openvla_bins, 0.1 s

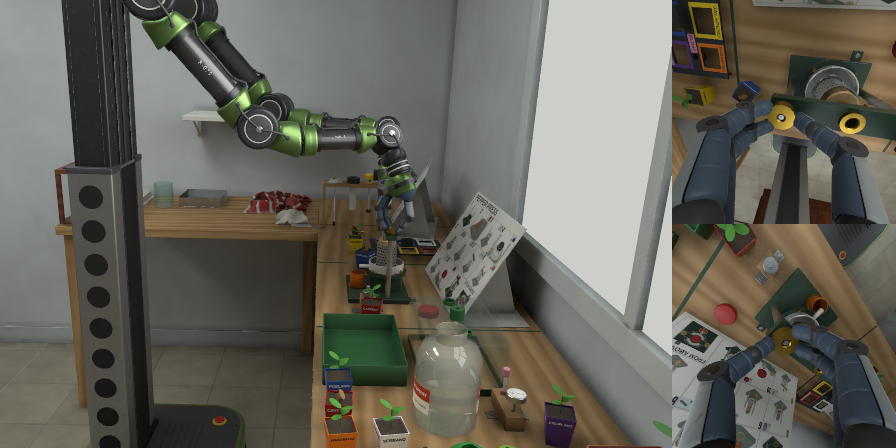R 151 7 1594, -15 92 36, -76 -34 56, 18, tips 0 -18 143, 12 17 145, -12 19 145. L 145 -33 1744, -3 91 41, 1 41 -91, 19, tips 0 17 144, 12 -20 146, -12 -18 146. Base. Camera 1451, 3 -96 -27

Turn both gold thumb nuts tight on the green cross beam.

128 128 128 127 168 139 7 128 128 128 128 128 128 128 128 128 128 128 128 127 168 139 9 128 128 128 128 129 127 128 128 128 128 128 128
